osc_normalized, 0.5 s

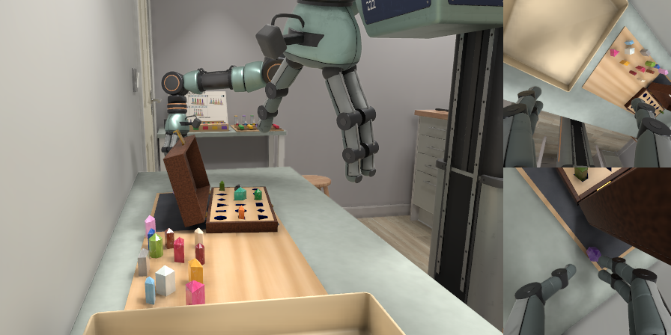R 514 -506 100, 0 14 -99, 58 81 11, 32, tips 0 -25 145, 12 24 147, -12 24 147. L 364 281 279, 0 -26 -97, 50 -84 22, 126, tips 0 75 145, 12 -74 147, -12 -74 147. Base. Camera 507 722 348, -17 -96 -21, -98 17 0

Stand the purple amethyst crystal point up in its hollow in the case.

[0.100, 0.102, -0.102, -0.017, -0.114, 0.497, 0.49, 0.000, 0.000, 0.000, 0.000, 0.000, 0.000, 0.000, 0.000, 0.000, 0.000, 0.000, 0.000, 0.000, 0.000, 0.000, -1.00, 0.000, 0.000, 0.000, 0.000, 0.000, 0.000, 0.000, 0.000, 0.000, 0.000, 0.000, 0.000]
